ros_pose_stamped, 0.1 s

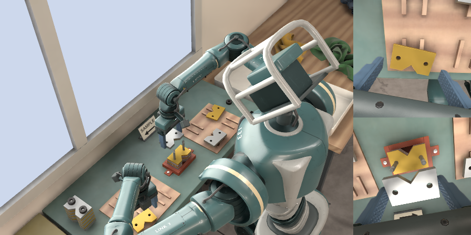R 431 0 121, 0 0 -100, -1 100 0, 82. L 336 280 61, 0 0 -100, -19 -98 0, 95. Base. Camera -247 761 1220, 46 -54 -70, -79 -62 -4
right_pose: {position: {x: 0.4307, y: 0.0002, z: 0.1208}, orientation: {x: 0.003, y: -1.000, z: -0.001, w: 0.001}}
right_gripper: {position: 0.0820}
left_pose: {position: {x: 0.3359, y: 0.2798, z: 0.0611}, orientation: {x: -0.995, y: 0.098, z: 0.000, w: 0.002}}
left_gripper: {position: 0.0948}
base: {forward: 0.0000, left: 0.0000, turn_left: 0.000}

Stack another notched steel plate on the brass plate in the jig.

right_pose: {position: {x: 0.4287, y: 0.0003, z: 0.1218}, orientation: {x: 0.003, y: -1.000, z: -0.001, w: 0.000}}
right_gripper: {position: 0.0724}
left_pose: {position: {x: 0.3359, y: 0.2798, z: 0.0591}, orientation: {x: -0.995, y: 0.097, z: 0.000, w: 0.002}}
